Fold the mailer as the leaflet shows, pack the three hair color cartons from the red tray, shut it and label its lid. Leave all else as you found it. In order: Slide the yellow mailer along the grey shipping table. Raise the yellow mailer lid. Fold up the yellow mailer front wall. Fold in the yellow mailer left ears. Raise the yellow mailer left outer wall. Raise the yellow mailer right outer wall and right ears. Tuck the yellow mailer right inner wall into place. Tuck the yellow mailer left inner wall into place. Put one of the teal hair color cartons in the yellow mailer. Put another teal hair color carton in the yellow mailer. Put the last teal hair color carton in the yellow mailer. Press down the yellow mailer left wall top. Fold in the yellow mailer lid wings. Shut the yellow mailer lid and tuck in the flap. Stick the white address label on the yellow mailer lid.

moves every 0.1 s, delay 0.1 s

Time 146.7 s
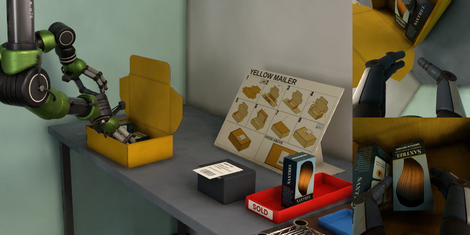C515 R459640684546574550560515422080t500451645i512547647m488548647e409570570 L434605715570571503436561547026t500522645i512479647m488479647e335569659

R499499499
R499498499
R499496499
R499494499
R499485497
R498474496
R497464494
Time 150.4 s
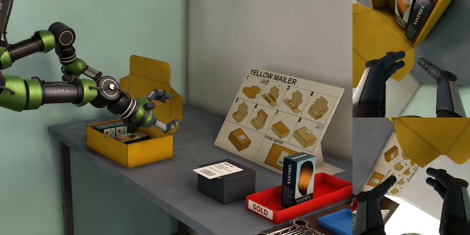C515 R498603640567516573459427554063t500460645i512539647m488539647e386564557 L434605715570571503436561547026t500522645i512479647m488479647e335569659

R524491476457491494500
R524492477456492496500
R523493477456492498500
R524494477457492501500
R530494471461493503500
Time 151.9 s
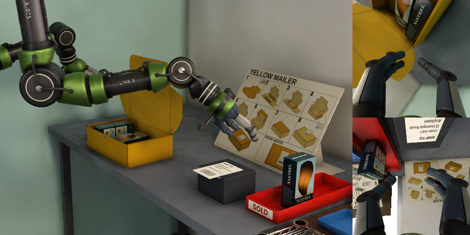C515 R548606589554574540440500580063t500459645i512539647m488539647e419570579 L434605715570571503436561547026t500522645i512479647m488479647e335569658

R551527446
R546527451
R539525458
R525517473
R512508486
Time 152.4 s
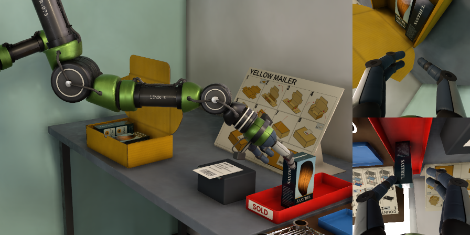C515 R568617569554574540441500580063t500459645i512539647m488539647e441566574 L434605715570571503436561547026t500522645i512479647m488479647e335569658

hold
hold
hold
hold
hold
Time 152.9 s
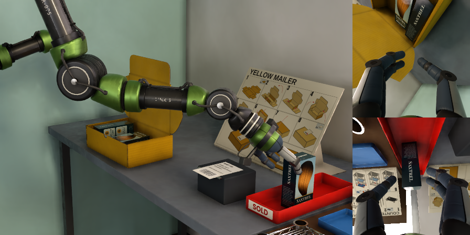C515 R570619566554574540441500581063t500459645i512539647m488539647e445564573 L434605715570571503436561547026t500522645i512479647m488479647e335569658

hold
R499499501
hold
R498499501
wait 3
R504506504
R509513508
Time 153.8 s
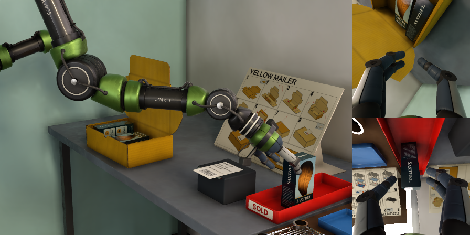C515 R570619567554574539441500581063t500459645i512539647m488539647e445565573 L434605715570571503436561547026t500522645i512479647m488479647e335569658

R513518511
R514520512
R514519511
R512517510
R508511507
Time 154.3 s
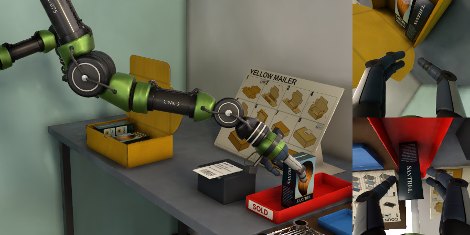C515 R575626570554574540441500581063t500459645i512539647m488539647e451562573 L434605715570571503436561547026t500522645i512479647m488479647e335569658

hold
hold
hold
hold
hold
hold
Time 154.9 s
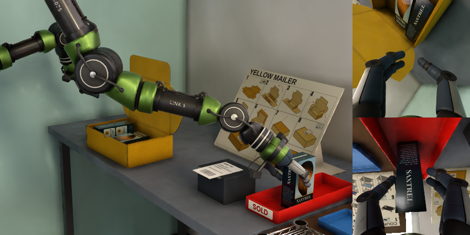C515 R577629572554574539441500581063t500459645i512539647m488539647e455560574 L434605715570571503436561547026t500522645i512479647m488479647e335569658

R499498499
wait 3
Rt500504500i500496500m500496500
Rt500505500i500495500m500495500
Rt500505500i500495500m500495500
Rt500505500i500495500m500495500
Rt500505500i500495500m500495500
Rt500505500i500495500m500495500
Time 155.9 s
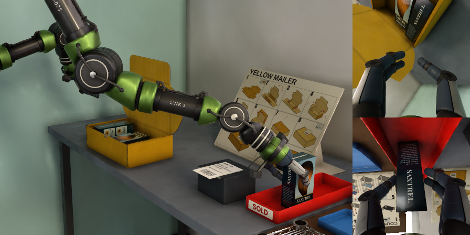C515 R577629572554574539441500581053t500465645i512534647m488534647e455560573 L434605715570571503436561547026t500522645i512479647m488479647e335569658

Rt500505500i500495500m500495500
Rt500505500i500495500m500495500
Rt500501500i500495500m500495500
Rt500502500i500499500m500498500
Rt500506499i500496499m500496499
Rt500511497i500494498m500493498
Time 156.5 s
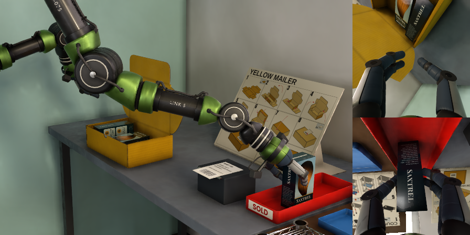C515 R577629572554574539441500581042t500470646i512528647m488528647e455560573 L434605715570571503436561547026t500522645i512479647m488479647e335569658

R499497500t500512497i500492498m500492498
R498483500t500512497i500491498m500491498
R497468500
R494454502
R489451506
R479459514
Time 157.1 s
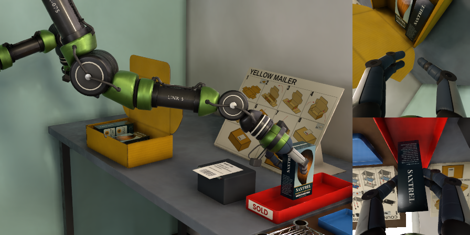C515 R576619572554574539441500581040t500471645i512528647m488528647e452562574 L434605715570571503436561547026t500522645i512479647m488479647e335569658

R468471523
R460480530
R457483532
R456482532
R457480531
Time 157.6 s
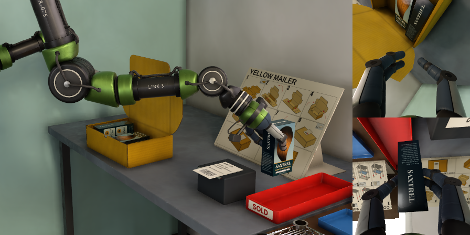C515 R563608582554574539441501581040t500471645i512528647m488528647e438567577 L434605715570571503436561547026t500522645i512479647m488479647e335569658

R457478531
R458477530
R458476529
R459475528
R459474528
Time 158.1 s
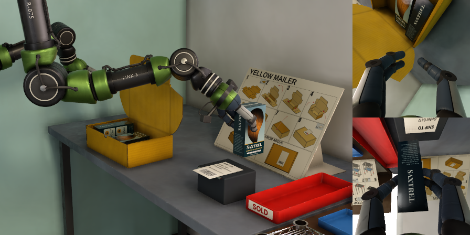C515 R546600595554574539441501581040t500471645i512528647m488528647e421570579 L434605715570571503436561547026t500522645i512479647m488479647e335569658

R459473528
R459472528
R459471527
R460471526
R460471526
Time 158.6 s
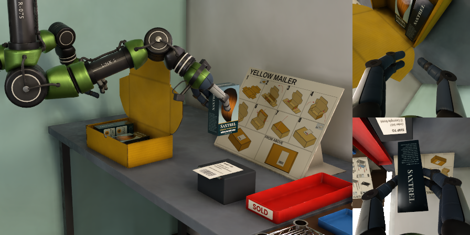C515 R529588606554574539441501581040t500471645i512528647m488528647e409570577 L434605715570571503436561547026t500522645i512479647m488479647e335569658

R460472527
R460471527
R459472527502500500500
R460472526505500499500
R463476523512502498500
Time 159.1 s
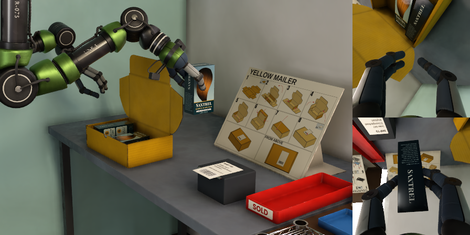C515 R513577618555574540441500581040t500471645i512528647m488528647e403569573 L434605715570571503436561547026t500522645i512479647m488479647e335569658

R467479520520504497500
R471483517526506497500
R474486515529506498500
R476488514530506498500
R477489513531507499500
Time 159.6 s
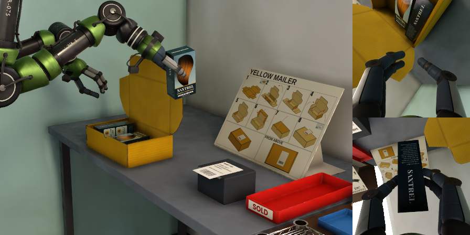C515 R501569626561557555446478581040t500471645i512528647m488528647e394567565 L434605715570571503436561547026t500522645i512479647m488479647e335569659

R477490514531507500500
R477491514531507502500
R477492514530507503500
R478492514530507504500
R478493514529507505500
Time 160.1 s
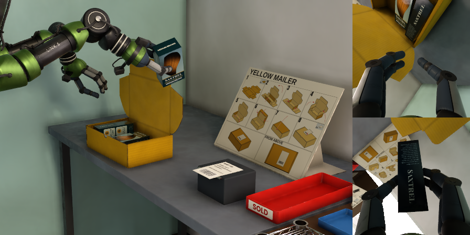C515 R492565633567531568455444569040t500471645i512528647m488528647e384562554 L434605715570571503436561547026t500522645i512479647m488479647e335569659

R479494514529507507500
R479496515529507508500
R480497515529507509500
R480498515529508510500
R480500515528508511500
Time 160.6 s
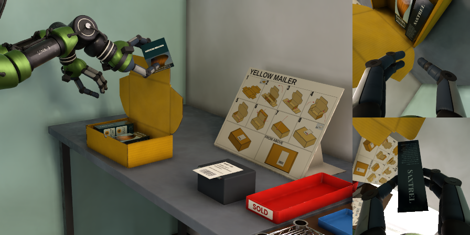C515 R484562639572509569468416544040t500471645i512528647m488528647e384559544 L434605715570571503436561547026t500522645i512479647m488479647e335569659

R481501515527508513500
R481503515526507514500
R482504514526507515500
R482506514525508516500
R483507514525508517500
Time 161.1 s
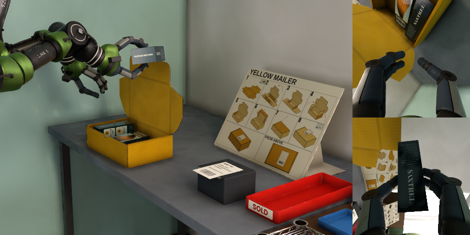C515 R476563645579498561489401511040t500471645i512528647m488528647e392558537 L434605715570571503436561547026t500522645i512479647m488479647e335569659

R484509515524508518500
R485511515523508519500
R485513514522508520500
R485515514521508520500
R486517514520508521500
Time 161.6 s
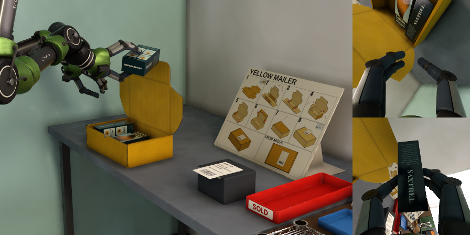C515 R470568651586501551515404477040t500471645i512528647m488528647e400559536 L434605715570571503436561547026t500522645i512479647m488479647e335569659

R487520514519508522500
R488523513519508524500
R489526513518508524500
R491527512517508525500
R492531512515508525500
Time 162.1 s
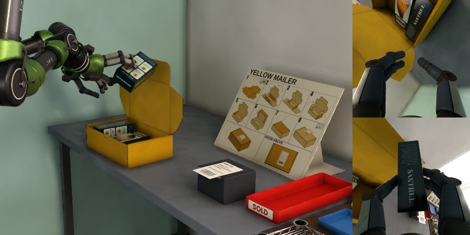C515 R466577656589517542539423450040t500471645i512528647m488528647e405561540 L434605715570571503436561547026t500522645i512479647m488479647e335569659

R493533512514508526500
R494537512513508527500
R495537511511507526500
R496527508508505519500
hold
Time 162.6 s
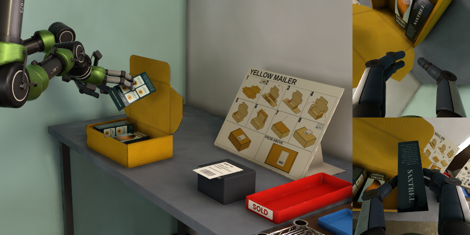C515 R463591661584539538554449433040t500471645i512528647m488528647e404563545 L434605715570571503436561547026t500522645i512479647m488479647e335569659

hold
hold
hold
R499515503503502509500
R499531506505505518500
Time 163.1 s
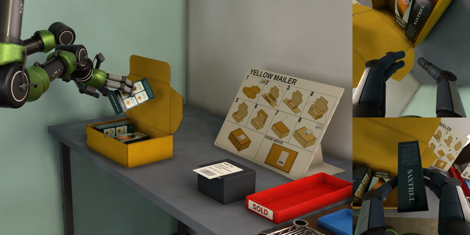C515 R463595662581546538557457430040t500471645i512528647m488528647e404564546 L434605715570571503436561547026t500522645i512479647m488479647e335569659

R500544509506507524500
R500545509506507524500
R500533506504505518500
hold
hold
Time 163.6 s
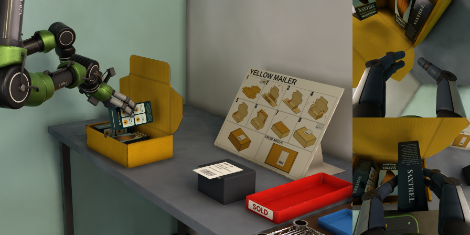C515 R463611665568565536560479423040t500471645i512528647m488528647e402566552 L434605715570571503436561547026t500522645i512479647m488479647e335569659

hold
hold
R507509505
R514520510
R517532510
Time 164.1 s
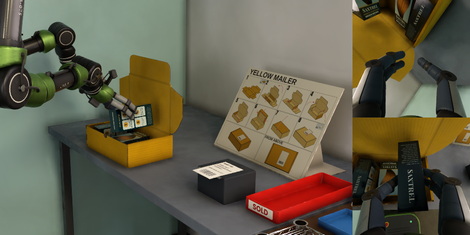C515 R464613666567566536560481423040t500471645i512528647m488528647e402566553 L434605715570571503436561547026t500522645i512479647m488479647e335569659

R514538506
R510541502
R507540499
R505535498
R503528498
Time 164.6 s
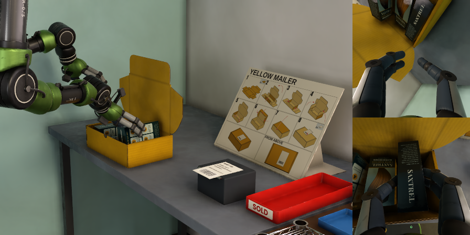C515 R469629669567566535560480423040t500471645i512528647m488528647e404568560 L434605715570571503436561547026t500522645i512479647m488479647e335569659

R502517498
R501508499
R500502499
hold
hold
hold
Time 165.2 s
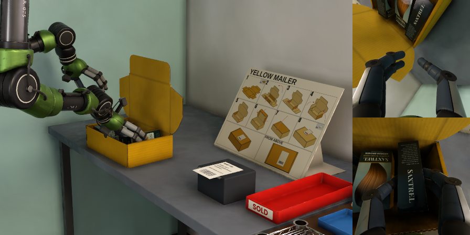C515 R470635668567566536560480423040t500471645i512528647m488528647e405568562 L434605715570571503436561547026t500522645i512479647m488479647e335569659

hold
Rt500505499i500495499m500495499 Lt500509500i500492500m500492500
R499498500t500501500i500499500m500499500 Lt500517500i500483500m500483500
Rt500498500i500502500m500502500 Lt500519500i500481500m500481500
R499495499t500498500i500503500m500503500 Lt500513500
R497483498t500497500i500504500m500504500
R496469495501502501500t500493500i500508500m500508500
